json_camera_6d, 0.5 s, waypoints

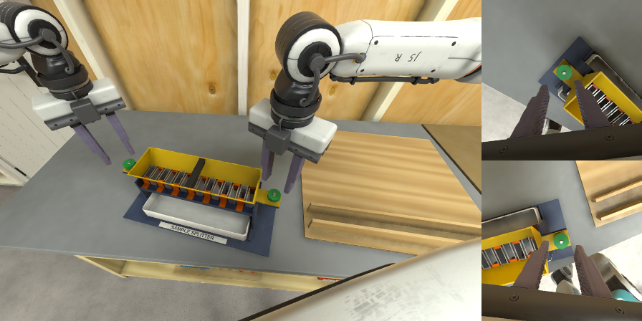R 80 42 418, 2 66 75, 78 45 -42, 44. L -300 -17 473, 0 66 75, 80 -45 39, 44. Base. Head -17 48. Camera 540, 0 -66 -75
{"right": {"position": [0.080, 0.042, 0.418], "rotation": [0.622, -0.593, 0.512, 0.783, 0.455, -0.424], "gripper": 0.044}, "left": {"position": [-0.300, -0.017, 0.473], "rotation": [-0.595, -0.605, 0.529, 0.804, -0.447, 0.393], "gripper": 0.044}, "base": [0.000, 0.000, 0.000], "head": [-0.301, 0.846]}

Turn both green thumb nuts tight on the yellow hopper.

{"right": {"position": [0.080, 0.021, 0.394], "rotation": [0.618, -0.594, 0.514, 0.786, 0.450, -0.424], "gripper": 0.044}, "left": {"position": [-0.286, 0.027, 0.391], "rotation": [-0.595, -0.603, 0.531, 0.804, -0.446, 0.394], "gripper": 0.044}, "base": [0.000, 0.000, 0.000], "head": [-0.299, 0.846]}
